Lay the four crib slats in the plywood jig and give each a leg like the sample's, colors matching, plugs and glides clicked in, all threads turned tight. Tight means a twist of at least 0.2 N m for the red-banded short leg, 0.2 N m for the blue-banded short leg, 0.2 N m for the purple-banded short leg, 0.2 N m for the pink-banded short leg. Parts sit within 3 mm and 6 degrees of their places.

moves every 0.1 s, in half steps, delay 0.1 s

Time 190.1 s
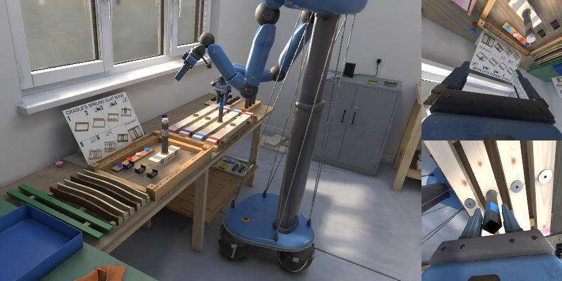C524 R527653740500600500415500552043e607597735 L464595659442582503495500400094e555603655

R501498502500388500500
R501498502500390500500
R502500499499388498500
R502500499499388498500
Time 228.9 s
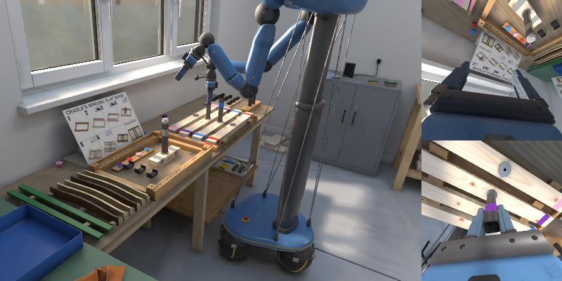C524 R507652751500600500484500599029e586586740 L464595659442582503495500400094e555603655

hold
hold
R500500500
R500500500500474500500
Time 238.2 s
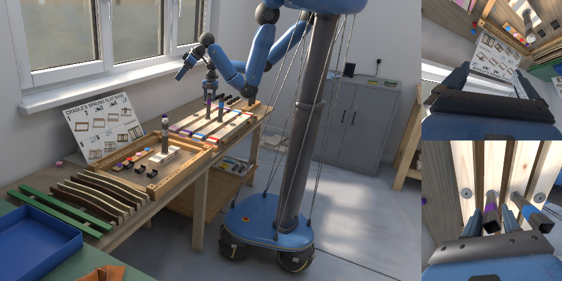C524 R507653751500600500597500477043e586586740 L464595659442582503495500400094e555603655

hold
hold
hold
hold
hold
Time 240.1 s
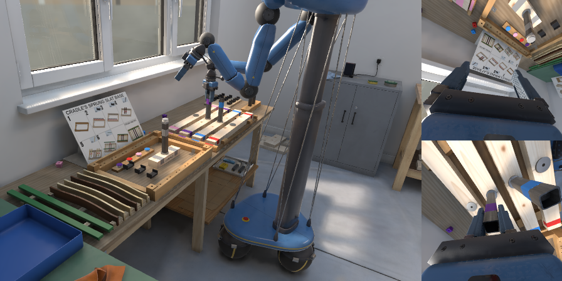C524 R507653751500600500567500426029e586586740 L464595659442582503495500400094e555603655

R501500502500612500500
R501500502500612500500
R501500502500612500500
R499500503500612500500
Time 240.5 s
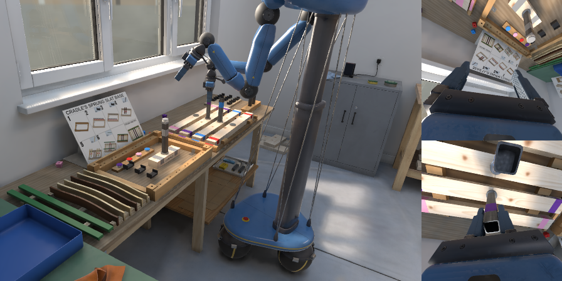C524 R507653751500600500487500401029e586586740 L464595659442582503495500400094e555603655

R499500503500612500500
R501500502500612500500
R501500502503612501500
R501500502502612499500
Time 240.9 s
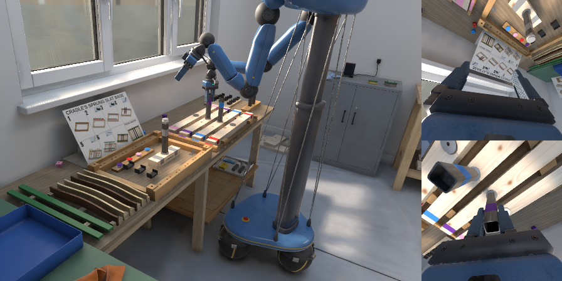C524 R507653751500600500411500454029e586586740 L464595659442582503495500400094e555603655

R501500502500612500500
R501500502500612500500
R501500502500612500500
R501500502500612500500
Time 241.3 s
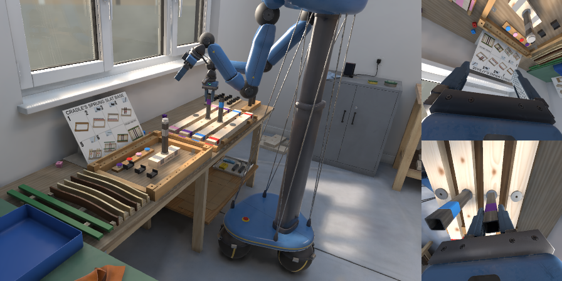C524 R507653751500600500407500537029e586586740 L464595659442582503495500400094e555603655

R501500502500612500500
R501500502500612500500
R503500501500612500500
R503500501500586500514
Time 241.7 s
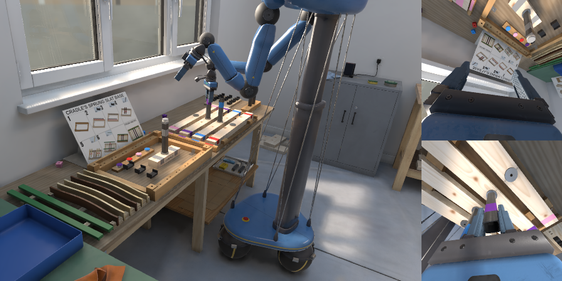C524 R507653751500600500467500594029e586586740 L464595659442582503495500400094e555603655

R503500501500540500500
hold
hold
hold
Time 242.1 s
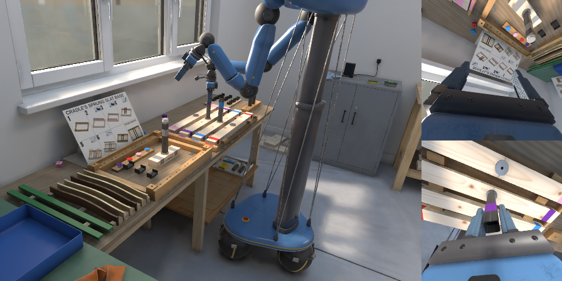C524 R507653751500600500495500600041e586586740 L464595659442582503495500400094e555603655

R500500500
R500500500500474500500
R499500498500430500500
R499500498500398500500
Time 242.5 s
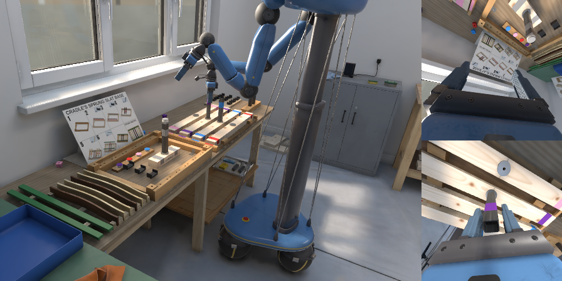C524 R507653751500600500479500598043e586586740 L464595659442582503495500400094e555603655

R500498500500388500500
R500498500500388500500
R500500500500388500500
R500500500500388500500
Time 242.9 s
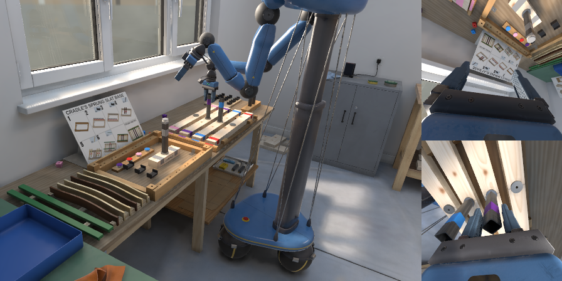C524 R507653751500600500419500559043e586586740 L464595659442582503495500400094e555603655

R500500500500388500500
R500500500500388500500
R502498499500390500500
R502498499500390500500
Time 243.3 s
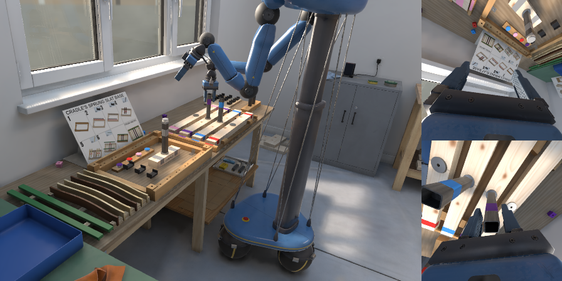C524 R507653751499600500406499467043e586586740 L464595659442582503495500400094e555603655

R500500500500388500500
R500500500502388499500
R500500500502388499500
R500500500500388500500
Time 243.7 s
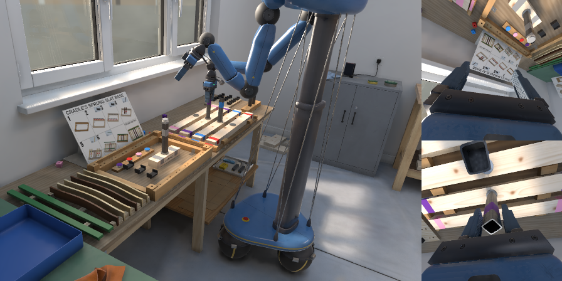C524 R507653751500600500463500407043e586586740 L464595659442582503495500400094e555603655

R500498500500388500500
R501498502500388500500
R502500499500388500500
R502500499500388500500
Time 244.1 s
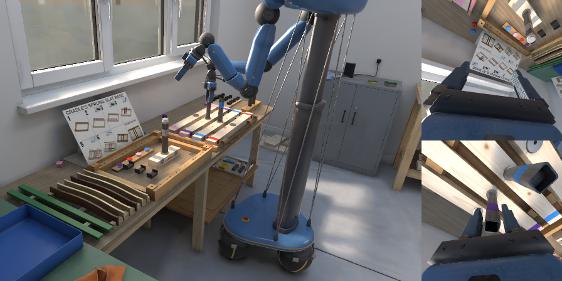C524 R507653751500600500546500411043e586586740 L464595659442582503495500400094e555603655

R500500500500388500500
R500500500500388500500
R500498500500388500500
R500498500500414500500
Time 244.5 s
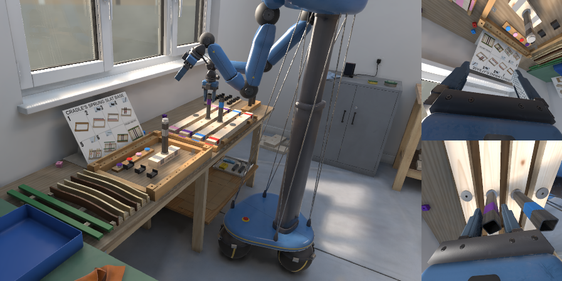C524 R507653751500600500597500477043e586586740 L464595659442582503495500400094e555603655

R500500500500460500500
hold
hold
hold
hold
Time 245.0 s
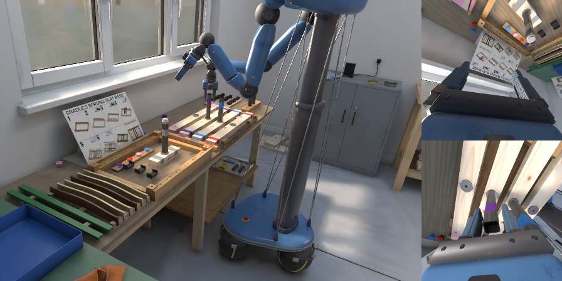C524 R507653751500600500600500505043e586586740 L464595659442582503495500400094e555603655

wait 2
R500498500500500500460
R500498500500500500460
R500500500500500500460
hold
R500500500500500500470
hold
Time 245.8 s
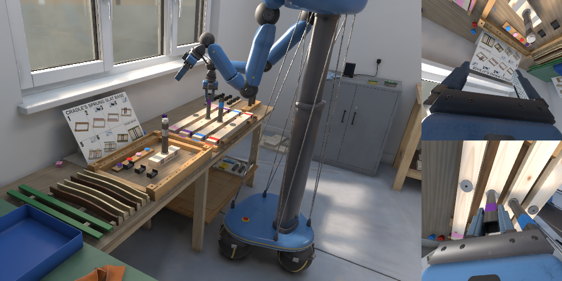C524 R507653751500600500600500505030e586586740 L464595659442582503495500400094e555603655

R500500500500526500500
R500500500500572500500
R500500500500604500500
R500500500500612500500
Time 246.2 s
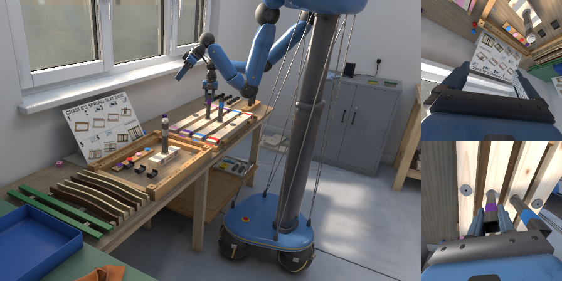C524 R507653751500600500598500480029e586586740 L464595659442582503495500400094e555603655

R500500500500614500500
R500500500500614500500
R500500500500614500500
R500500500500616500500
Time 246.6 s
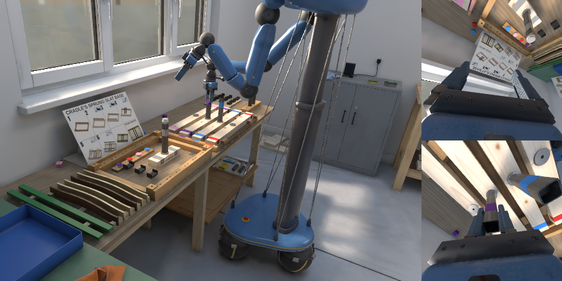C524 R507653751500600500548500412029e586586740 L464595659442582503495500400094e555603655

R500498500500616500500
R500498500500614500500
R500498500500614500500
R500498500500614500500
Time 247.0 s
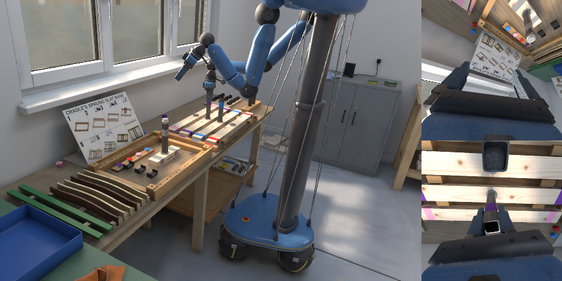C524 R507654751500600500473500404029e586586740 L464595659442582503495500400094e555603655

R500498500500614500500
R500498500500614500500
R500498500500614500500
R500498500500614500500
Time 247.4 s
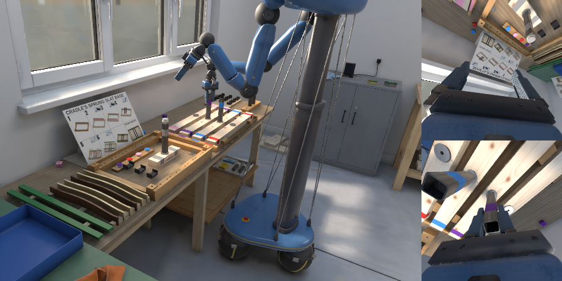C524 R507654751500600500409500459029e586586740 L464595659442582503495500400094e555603655

R501498502500600500500
R501498502500574500500
R500498500500546500500
R502498499500522500500
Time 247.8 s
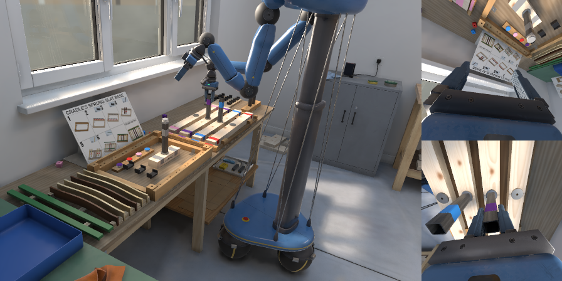C524 R507654751500600500408500539029e586586740 L464595659442582503495500400094e555603655

hold
hold
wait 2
R500498500500508500514
hold
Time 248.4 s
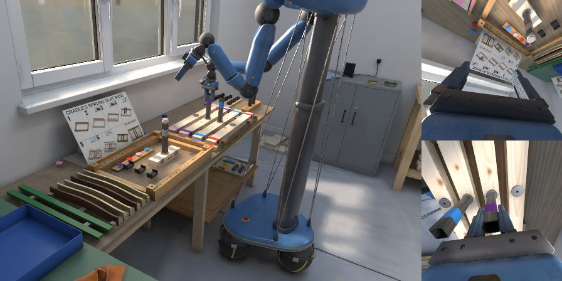C524 R507654751500600500411500545029e586586740 L464595659442582503495500400094e555603655

hold
hold
R502500499
hold
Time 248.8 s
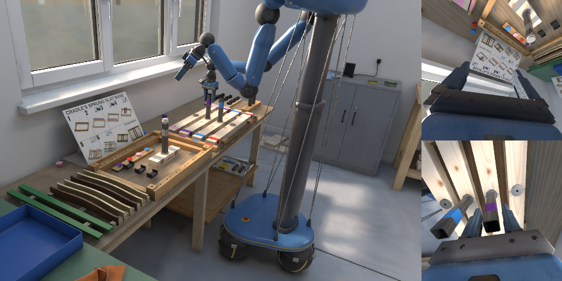C524 R507653751500600500412500547043e586586740 L464595659442582503495500400094e555603655

hold
hold
R500476500
R500452500
